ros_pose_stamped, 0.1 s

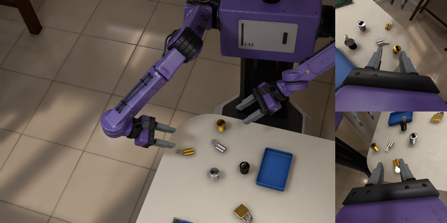R 515 -274 103, -21 79 -58, 98 15 -15, 44. L 393 -44 116, 34 -73 -60, -88 -47 8, 48. Camera 1318 47 1509, -53 -21 -82, -21 97 -11
right_pose: {position: {x: 0.5151, y: -0.2744, z: 0.1029}, orientation: {x: -0.605, y: -0.651, z: -0.245, w: 0.389}}
right_gripper: {position: 0.0437}
left_pose: {position: {x: 0.3931, y: -0.0440, z: 0.1156}, orientation: {x: 0.776, y: -0.444, z: 0.367, w: 0.259}}
left_gripper: {position: 0.0482}

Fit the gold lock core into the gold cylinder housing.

right_pose: {position: {x: 0.5168, y: -0.2592, z: 0.0703}, orientation: {x: -0.560, y: -0.707, z: -0.202, w: 0.382}}
left_pose: {position: {x: 0.3715, y: -0.0673, z: 0.0681}, orientation: {x: 0.742, y: -0.435, z: 0.432, w: 0.270}}
